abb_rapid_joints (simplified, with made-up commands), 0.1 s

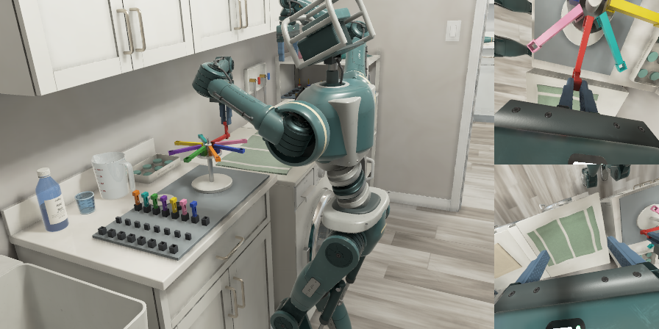R joints 164 53 -126 91 -49 116 -146, 345 -331 419, 0 0 -100, 0 100 0, 110. L joints 117 2 -103 72 118 -90 -19, 465 -39 218, 0 6 -100, 100 8 1, 13. Torso joints 420. Base. Camera -471 1254 680, 51 -77 -37, -85 -53 -6
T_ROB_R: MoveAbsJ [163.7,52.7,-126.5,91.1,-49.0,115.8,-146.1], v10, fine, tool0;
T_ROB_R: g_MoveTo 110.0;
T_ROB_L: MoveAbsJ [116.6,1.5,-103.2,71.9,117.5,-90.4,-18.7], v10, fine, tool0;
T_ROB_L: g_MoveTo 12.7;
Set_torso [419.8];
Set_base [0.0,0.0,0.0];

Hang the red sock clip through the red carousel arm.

T_ROB_R: MoveAbsJ [163.7,52.8,-126.5,91.2,-49.0,115.8,-146.0], v10, fine, tool0;
T_ROB_L: MoveAbsJ [115.9,1.6,-105.6,73.7,117.6,-87.3,-18.2], v150, fine, tool0;
T_ROB_L: g_MoveTo 0.0;
Set_base [-0.1,0.1,0.0];
